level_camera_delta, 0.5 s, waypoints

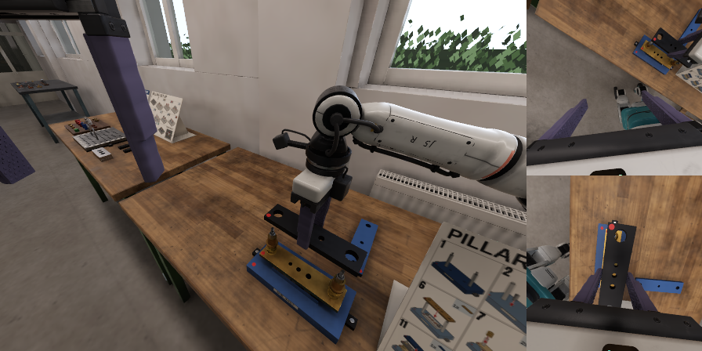R 104 332 279, 0 100 1, 64 0 77, 56. L -183 99 165, 0 100 0, 100 0 2, 128. Base. Camera 528, 0 55 84, 100 0 0

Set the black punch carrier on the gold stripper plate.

R488535492499498500490 L500500499 B500500500
